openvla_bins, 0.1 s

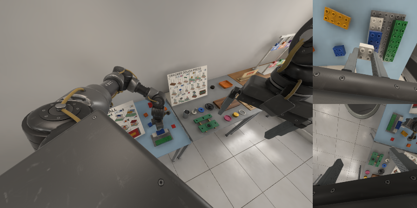R 247 49 294, 0 64 77, -78 -48 40, 110. L 12 175 791, 1 64 77, 26 74 -62, 30. Base. Camera 807, 0 -64 -77

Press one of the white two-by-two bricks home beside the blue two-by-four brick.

128 128 128 128 128 128 255 122 135 125 129 123 124 38 128 128 128
